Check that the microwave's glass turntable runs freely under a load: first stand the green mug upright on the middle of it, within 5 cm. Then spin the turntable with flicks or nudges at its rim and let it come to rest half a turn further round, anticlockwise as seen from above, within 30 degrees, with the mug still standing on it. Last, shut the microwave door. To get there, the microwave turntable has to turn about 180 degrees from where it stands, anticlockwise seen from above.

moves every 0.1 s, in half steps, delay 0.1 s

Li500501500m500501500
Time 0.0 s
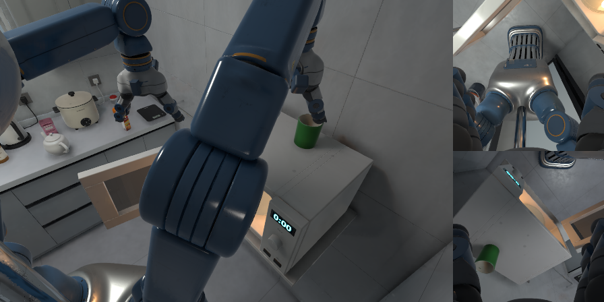C541 R526558347500600500400500507115t500428616i515570617m485570617e496545288 L453580378500600500600500493114t500572616i515429617m485429617e401548326

R502506508501496496500t500505500i500495500m500495500 L487500498500504500500t500495500i500506500m500506500
R506514519502488491500 L467498497502510500500t500488500i500512500m500512500
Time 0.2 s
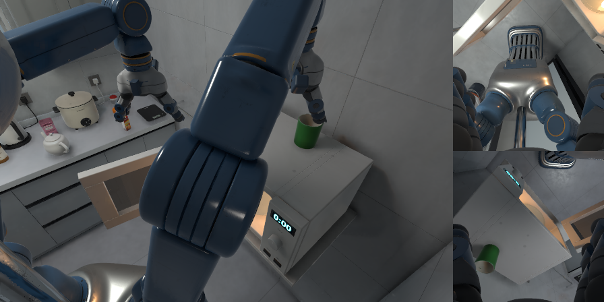C541 R526559347501600500400501507115t500429616i515570618m485570618e496545288 L453580378500600500600500493114t500572616i515430618m485430618e401548326

R510528537503476483500i500496500m500496500 L436496497504518499500t500488500i500511500m500511500
R514544556503464475500t500504499i500496499m500496499 L410498498504526497500t500490499i500510499m500510499
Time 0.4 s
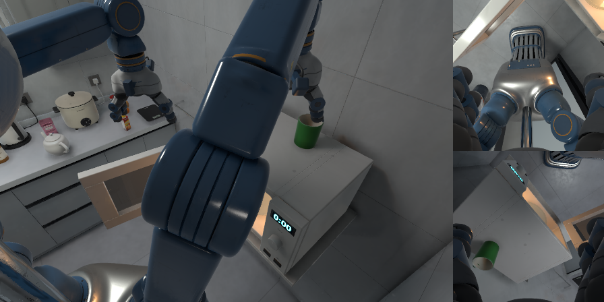C541 R527561350505600501400505501110t500433616i515566618m485566618e496545288 L448580378500600501599500487104t500564617i515438618m485438618e398548325

R519554572504456469500t500502501i500498501m500498501 L395498497504530497500t500490499i500510499m500510499
R522560579505452464500t500508502i500494501m500494501 L391496498506532499500t500489500i500511500m500511500
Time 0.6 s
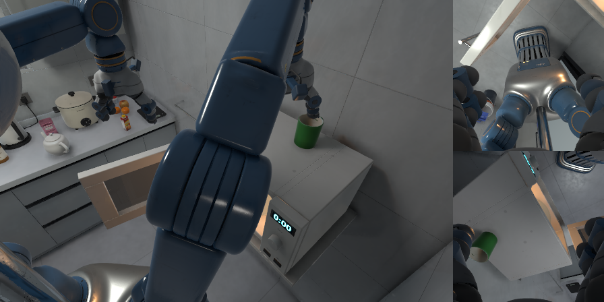C541 R529566357515599504402515486106t500435616i515564618m485564618e497545289 L437579378502600502597499477092t500558616i515444618m485444618e390546321

R523562583505448462500t500502500i500499500m500499500 L391496496506532499500t500488500i500512500m500512500
R523562581502448461500t500506501i500496501m500496501 L393496495506532499500t500488500i500512500m500512500
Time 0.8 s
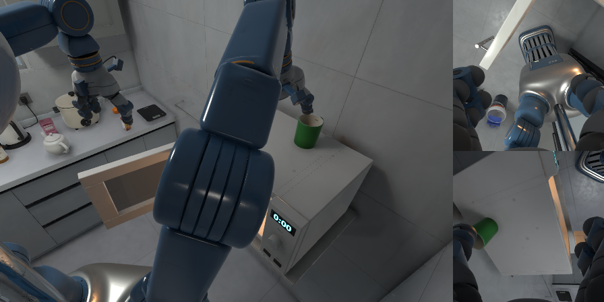C541 R531573366527596509410529468101t500438617i515562618m485562618e498545290 L425579377503600505594499465080t500552616i515450617m485450617e381545317

R522560577496448460500t500497499i500502499m500502499 L393496495506532499500t500488500i500512500m500512500
R519558574492450459500t500497499 L393496495504532499500t500488500i500512500m500512500
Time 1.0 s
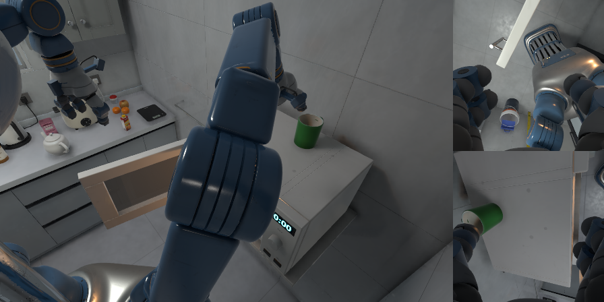C541 R534580375539591515423541451099t500439617i515561618m485561618e500546291 L413579377504600507588499453066t500545616i515457617m485457617e372545312

R516554570487452458500i500502499m500502499 L410498498504526499500t500488500i500512500m500512500
R515552564483454457500 L436498499504520499500t500488500i500512500m500512500
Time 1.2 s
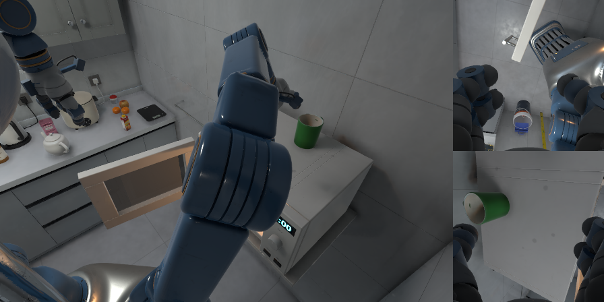C541 R535586383549585520441550437103t500437617i515562618m485562618e503547294 L401578376506600508582500443053t500538616i515463618m485463618e366546307

R514548558479456457500 L463498499502512500500t500487500i500512500m500512500
R513544553473458457500 Lt500496499i500503499m500503499
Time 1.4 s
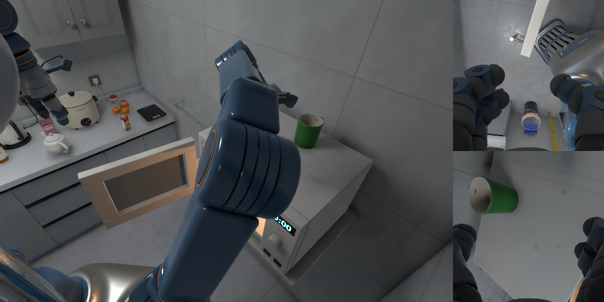C541 R537592390559577523461552424104t500436616i515562618m485562618e506548299 L395578376507599509579500438039t500532616i515469618m485469618e362547304

R510538547468462455500 Lt500491496i500508497m500508497
R504534542467466456500 L502500500t500496500i500505500m500505500
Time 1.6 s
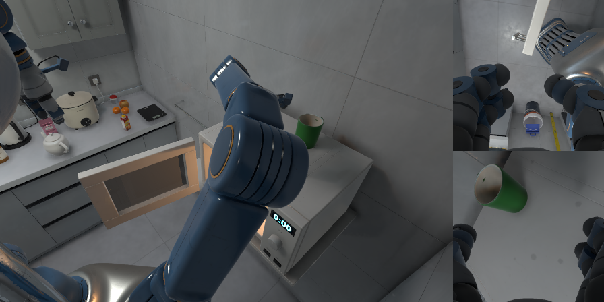C541 R538597396568569525483548414104t500436616i515563618m485563618e510550304 L395578376507599509578500437032t500527616i515473617m485473617e362547303

R501532535467470456500e528530556 Lt500494498i500505499m500505499
R500528531464474454500 Lt500490496i500508497m500508497
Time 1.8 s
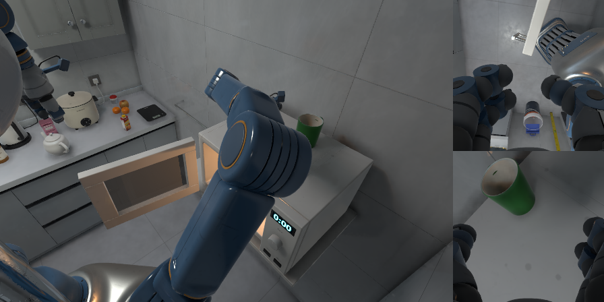C541 R538601400576560525501537407104t500436616i515563618m485563618e513553310 L395578376507599509578500438025t500524615i515476617m485476617e362547303

R503524526465478456500 Lt500501500i500501500m500501500
R503520524469480459500 Lt500498499i500503499m500503499
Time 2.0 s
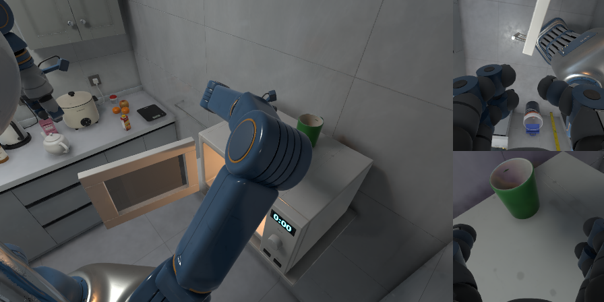C541 R538604403583550525516523404104t500436616i515563618m485563618e516557317 L395578376507599509578500438016t500519613i515480615m485480615e362547303

R500518518475482466500 Lt500505503i500496502m500496502
R498512511483488477500 Lt500500501i500499501m500499501
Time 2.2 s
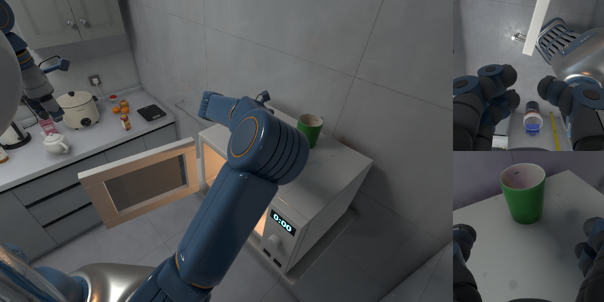C541 R539606406588540527525509404104t500436616i515563618m485563618e516560322 L395578376507599509578500438018t500520613i515480616m485480616e362547303

R501506504491494487500 Lt500497499i500502499m500502499
R502502500497498495500 Lt500502501i500499501m500499501
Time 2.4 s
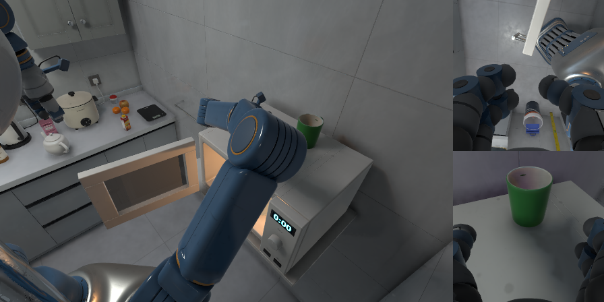C541 R538607407589535528529501404104t500436616i515563618m485563618e517561324 L395578376507599509578500438020t500521615i515479616m485479616e362547303

hold
R500498500 Lt500504502
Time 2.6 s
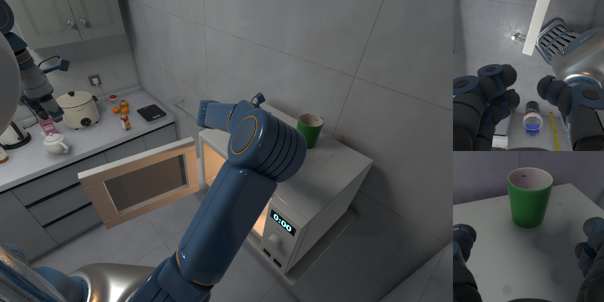C541 R539607407590534528530500405104t500436616i515563618m485563618e517561325 L395578376507599509578500438019t500521614i515479616m485479616e362547303

hold
R509502502t500502500
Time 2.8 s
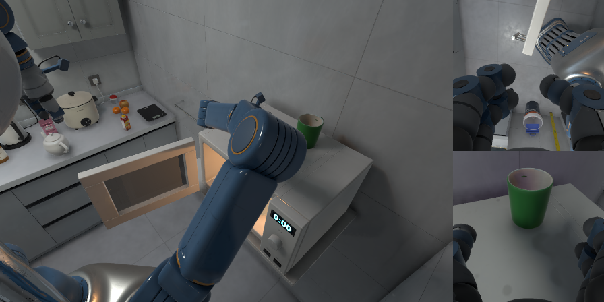C541 R539607407590534528530500405104t500436616i515563618m485563618e517561325 L395578376507599509578500438022t500523616i515478617m485478617e362547303

R526508507t500506501i500496501m500496501
R549514512t500502500i500498500m500498500
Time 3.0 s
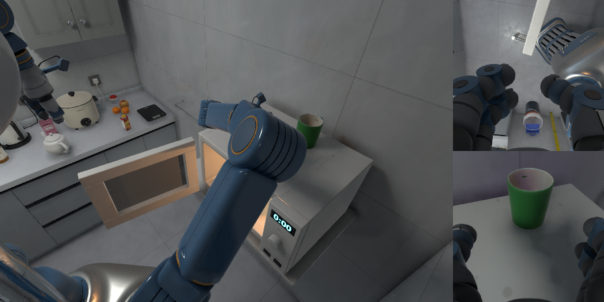C541 R540608408590534528530500405103t500437616i515563618m485563618e517561325 L395578376507599509578500438023t500524616i515478617m485478617e362547303

R569518519t500503501i500497501m500497501
R576520521t500510501i500492501m500492501
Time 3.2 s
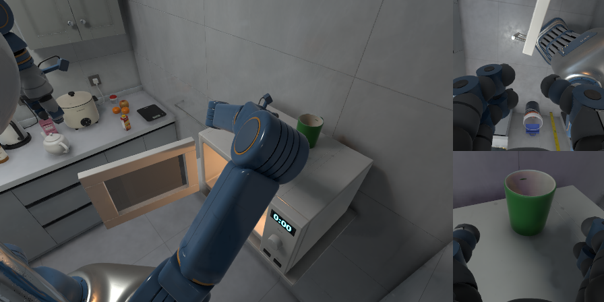C541 R546609410590534528530500404099t500439617i515560618m485560618e518562325 L395578376507599509578500438023t500524616i515478617m485478617e362547303

R573520520t500499500i500501500m500501500e526524507
R565518517t500505500i500496500m500496500e526524507
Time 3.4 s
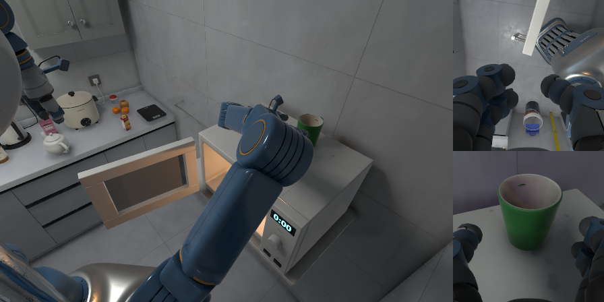C541 R555612412590534528530500404091t500443617i515557619m485557619e520565326 L395578376507599509578500438023t500524616i515478617m485478617e362547303

R558516515t500497499i500501499m500501499
R545512511t500501499i500498499m500498499
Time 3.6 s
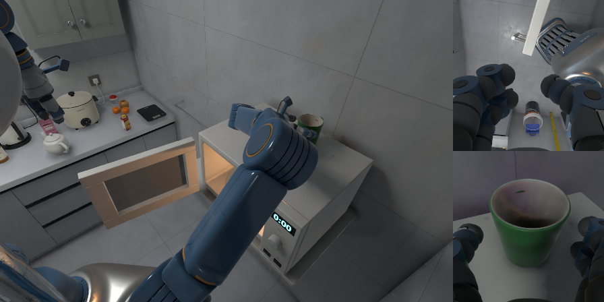C541 R562614414590534528530500404091t500443617i515557618m485557618e523567327 L395578376507599509578500438023t500524616i515478617m485478617e362547303

R535506509t500502499i500498499m500498499
R522502506i500497499m500497499
